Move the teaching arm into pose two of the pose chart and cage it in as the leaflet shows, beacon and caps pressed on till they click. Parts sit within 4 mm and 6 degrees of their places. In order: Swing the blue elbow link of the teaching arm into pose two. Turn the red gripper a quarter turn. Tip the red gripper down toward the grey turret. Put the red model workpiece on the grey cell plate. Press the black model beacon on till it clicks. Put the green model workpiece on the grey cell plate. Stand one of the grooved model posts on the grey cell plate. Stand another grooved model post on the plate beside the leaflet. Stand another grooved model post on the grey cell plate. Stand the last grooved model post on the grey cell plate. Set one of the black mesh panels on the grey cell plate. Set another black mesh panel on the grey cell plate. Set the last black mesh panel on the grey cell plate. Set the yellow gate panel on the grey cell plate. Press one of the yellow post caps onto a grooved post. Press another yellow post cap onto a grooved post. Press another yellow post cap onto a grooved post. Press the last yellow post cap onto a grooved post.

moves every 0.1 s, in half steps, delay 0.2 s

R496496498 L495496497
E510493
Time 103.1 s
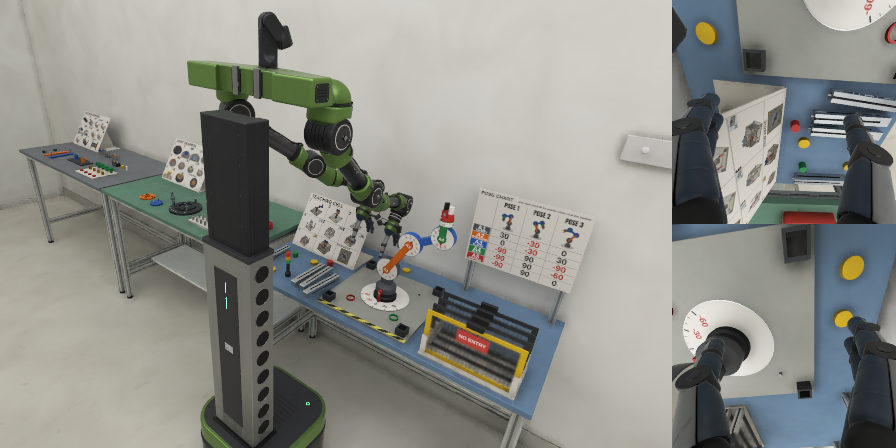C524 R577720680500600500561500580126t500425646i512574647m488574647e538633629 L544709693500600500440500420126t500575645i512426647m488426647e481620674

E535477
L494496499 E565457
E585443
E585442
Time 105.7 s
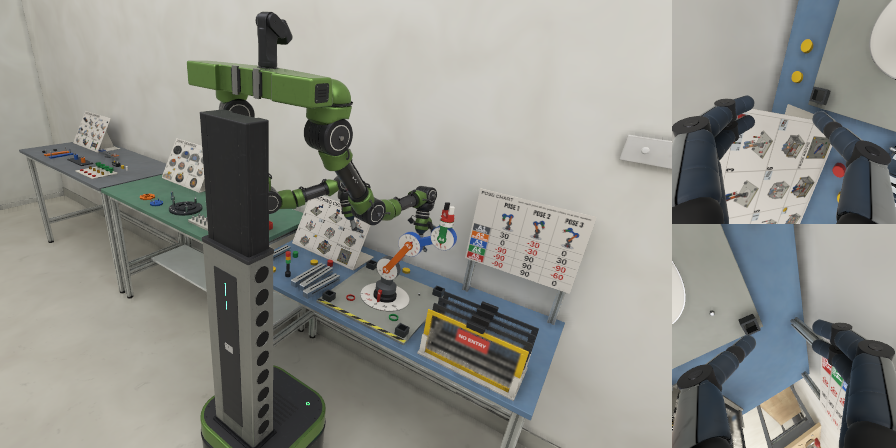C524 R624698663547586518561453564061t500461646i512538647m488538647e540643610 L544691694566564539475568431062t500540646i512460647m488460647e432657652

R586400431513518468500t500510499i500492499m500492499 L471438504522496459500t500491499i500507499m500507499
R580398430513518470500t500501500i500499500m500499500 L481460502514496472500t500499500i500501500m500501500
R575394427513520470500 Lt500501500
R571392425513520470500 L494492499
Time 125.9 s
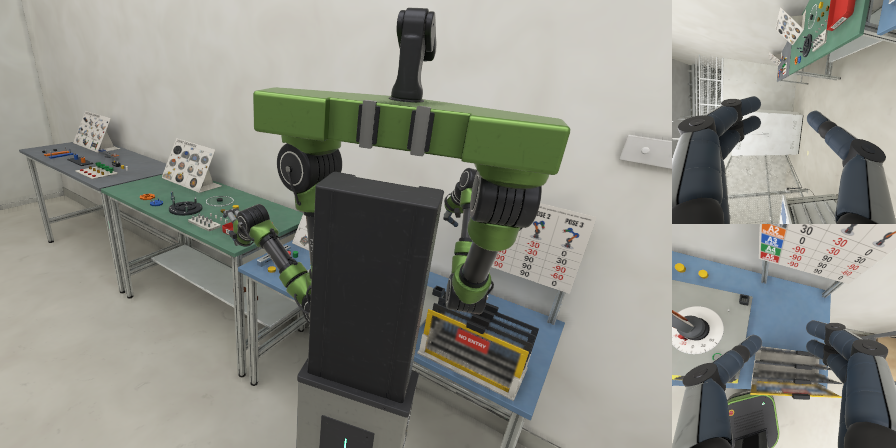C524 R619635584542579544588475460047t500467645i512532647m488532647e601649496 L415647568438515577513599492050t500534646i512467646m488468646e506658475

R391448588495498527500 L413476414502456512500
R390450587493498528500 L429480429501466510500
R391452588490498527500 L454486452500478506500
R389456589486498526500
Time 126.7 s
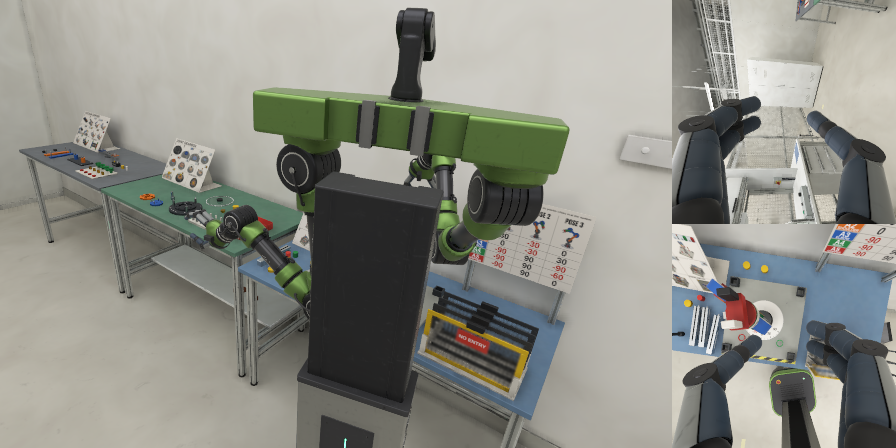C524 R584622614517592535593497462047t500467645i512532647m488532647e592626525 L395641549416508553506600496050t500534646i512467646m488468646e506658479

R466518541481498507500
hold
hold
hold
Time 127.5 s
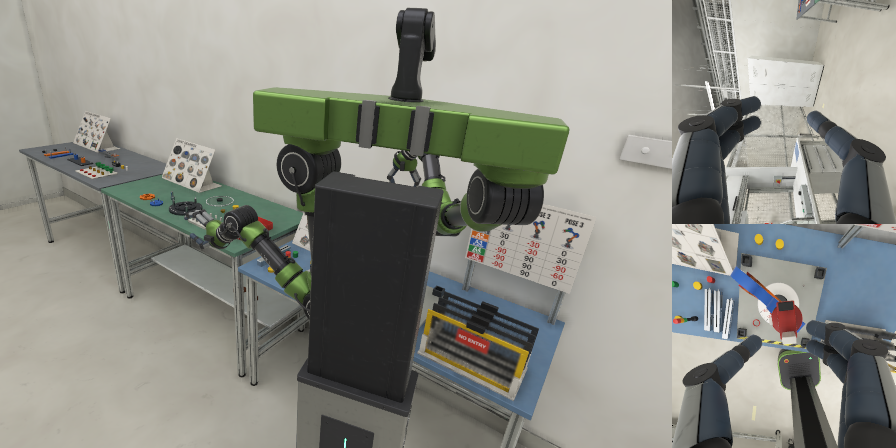C524 R574624624510597522593498463047t500467645i512532647m488532647e589615532 L395641549416507553506600496050t500534646i512467646m488468646e506658479

R502498495
L503498497
hold
R502498495
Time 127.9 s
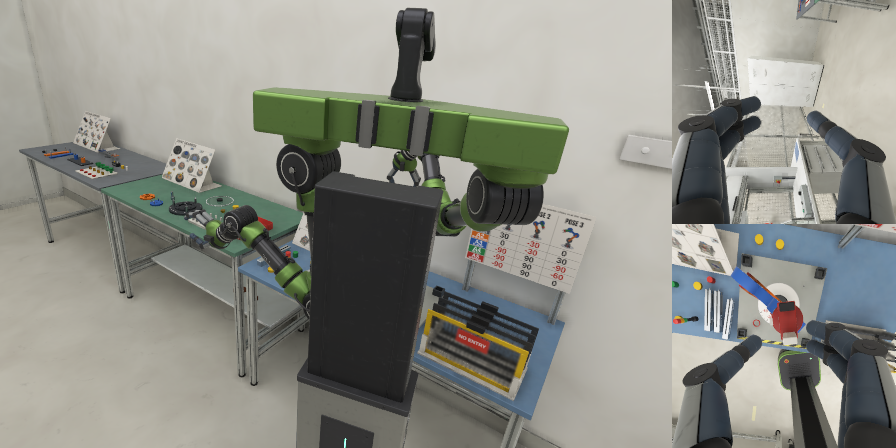C524 R574624625511597522593498463047t500467645i512532647m488532647e589615532 L394641549416507553506600496050t500534646i512467646m488468646e506658479

L503498497
hold
hold
R508520499502500499500
R513544502503500501500
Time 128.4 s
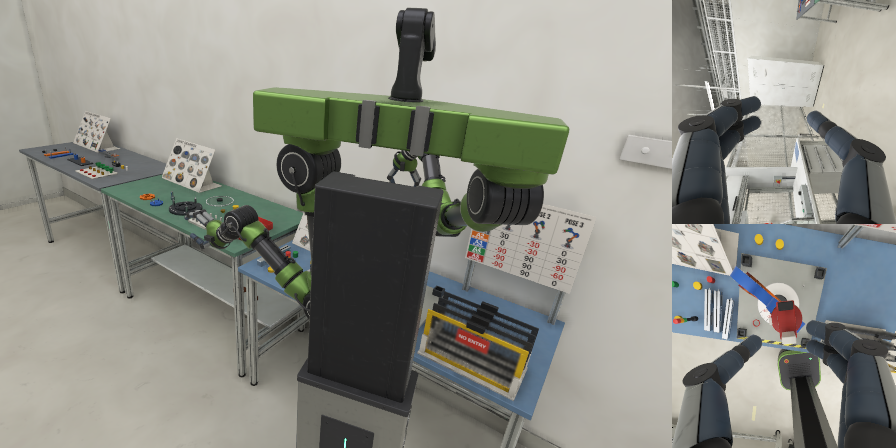C524 R574624624511597522593498463047t500467645i512532647m488532647e589615532 L395641549416507553506600496050t500534646i512467646m488468646e506658479

R517560507
R515566507503498503500
R512560511
R509552507
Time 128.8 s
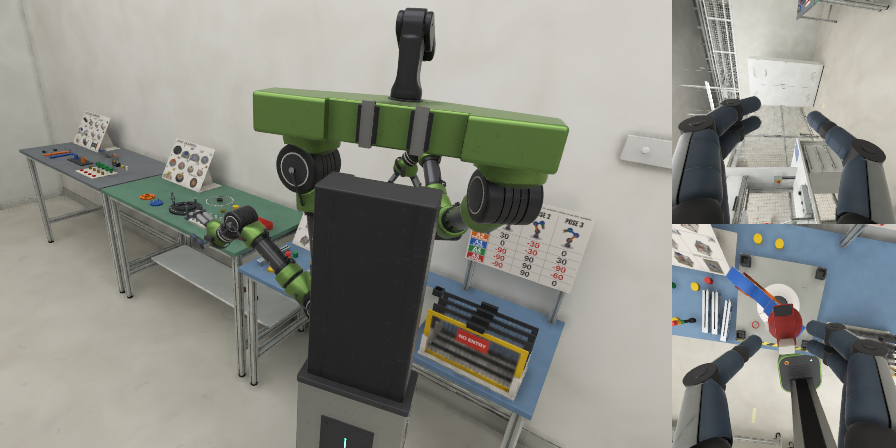C524 R576632626510597523593499463047t500467645i512532647m488532647e590618530 L395641549416507553506600496050t500534646i512467646m488468646e506658479

R506534504
hold
hold
Rt500504500i500496500m500496500
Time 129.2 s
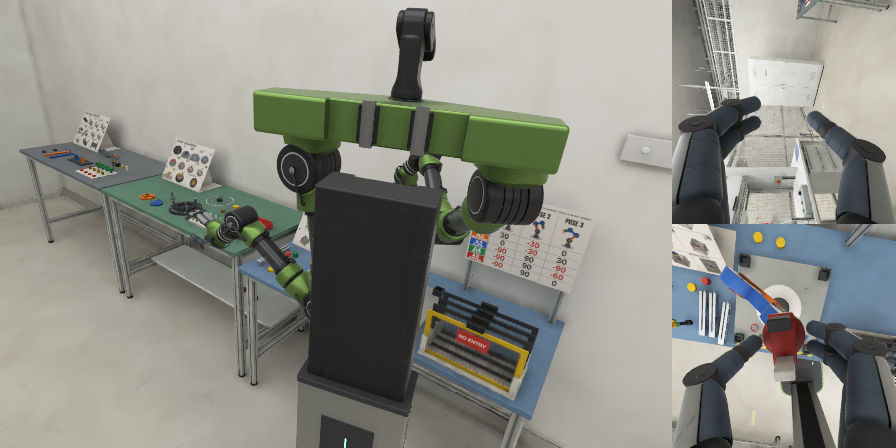C524 R577639627509597524593500464047t500467645i512532647m488532647e591620528 L395641549416507553506600496050t500534646i512467646m488468646e506658479

Rt500505500i500495500m500495500
Rt500505500i500495500m500495500
Rt500505500i500495500m500495500
Rt500505500i500495500m500495500
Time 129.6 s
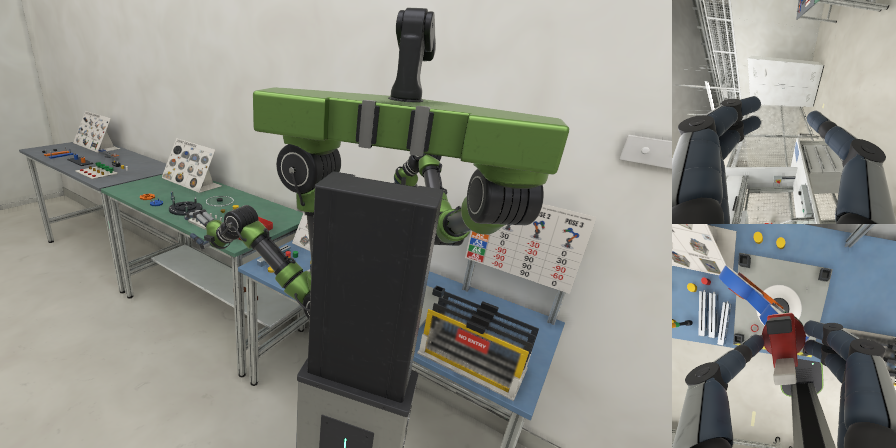C524 R577639627509597524593500464039t500471645i512528647m488528647e591620528 L395641549416507553506600496050t500534646i512467646m488468646e506658479

Rt500501500i500495500m500495500
Rt500499500i500495500m500495500
Rt500499500i500495500m500499500
Ri500495500
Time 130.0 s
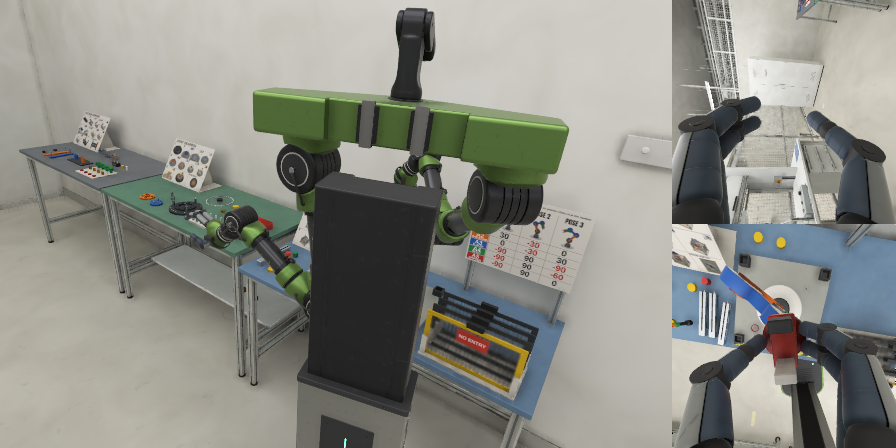C524 R577639627509597524593500464034t500473646i512522647m488525647e591620528 L395641549416507553506600496050t500534646i512467646m488468646e506658479

Ri500495500
Ri500495500
Rt500507498i500495498m500494498
Rt500520493i500486494m500484495
Rt500532485i500477489m500475490
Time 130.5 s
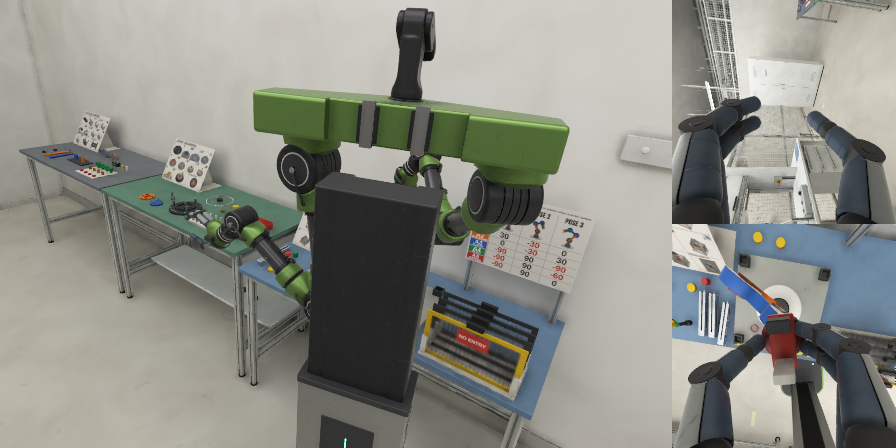C524 R577639627509597524593500464032t500472646i512518647m488524647e591620528 L395641549416507553506600496050t500534646i512467646m488468646e506658479

Rt500529486i500476489m500475490
Rt500529486i500476489m500472489
Rm500472488
hold
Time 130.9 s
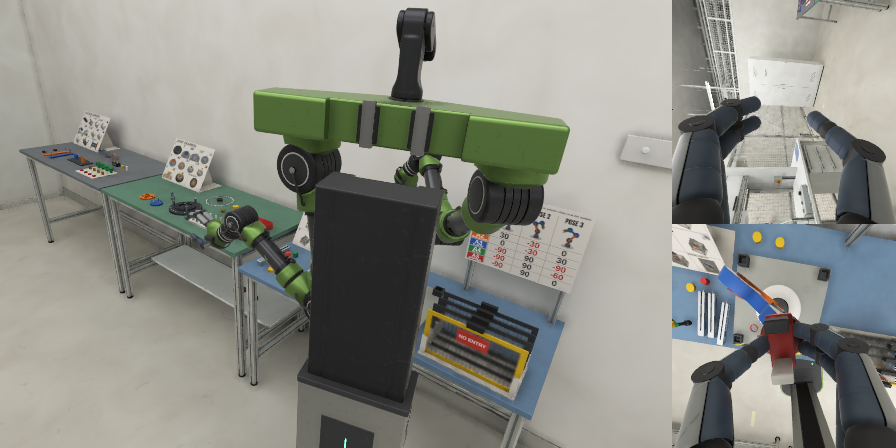C524 R577639627510597523593499464023t500479643i512516646m488522646e591620528 L395641549416507553506600496050t500534646i512467646m488468646e506658479

hold
R503496490510490505500
R508498480520478508500
R513500470531466510500
R518504460541458513500
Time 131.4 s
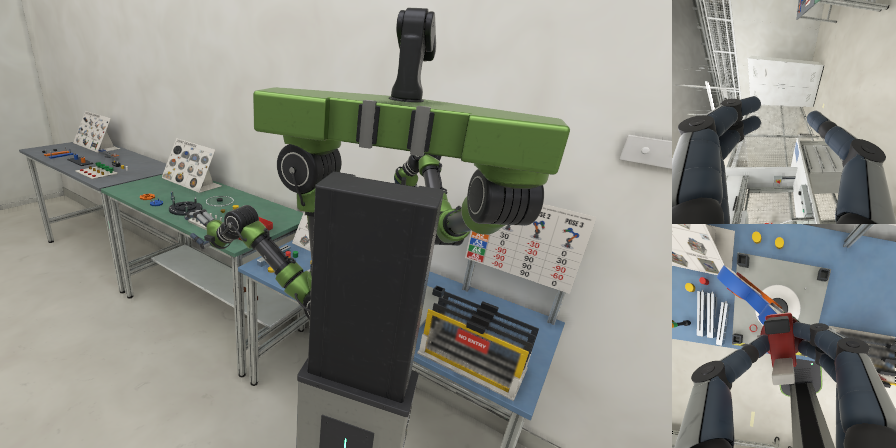C524 R577639627509596525594500466023t500479643i512516646m488522646e592622527 L395641549416507553506600496050t500534646i512467646m488468646e506658479

R520506455547452513500
R522510452551450512500
R522514452552450510500
R522518454553452507500i500475488m500474490
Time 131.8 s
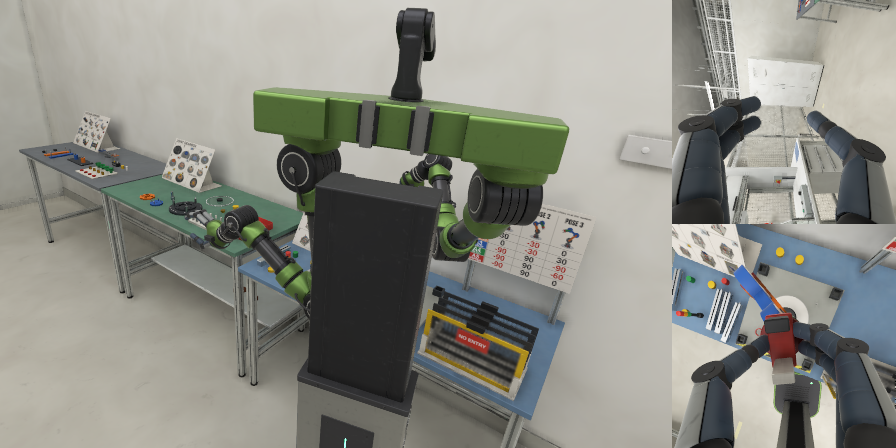C524 R579640622496589545599510489023t500479643i512516646m488522646e597634516 L395641549416507553506600496050t500534646i512467646m488468646e506658479

R520520455554454504500i500473487m500480492
R520524455558454501500
R519526457559456499500
R518530460559458494500
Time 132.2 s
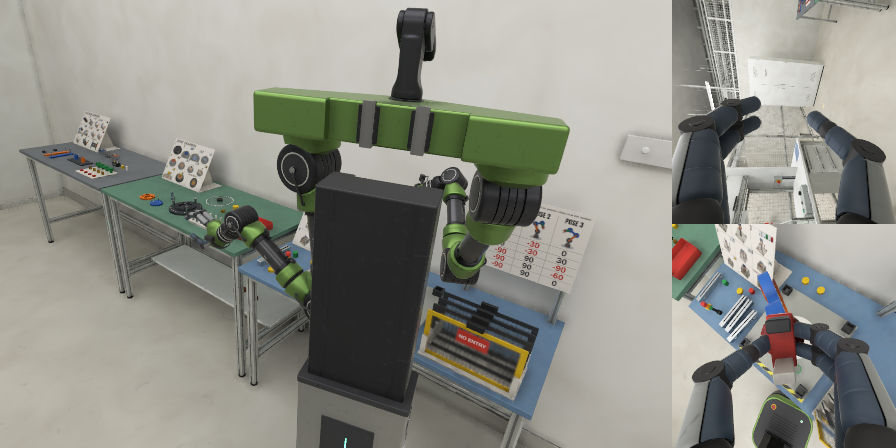C524 R582643616479572566598512518020t500480643i512516646m488517644e602644504 L395641549416507553506600496050t500534646i512467646m488468646e506658479

R517532463561462492500
R515534465562464489500
R514536466561466487500
R512540468562468485500
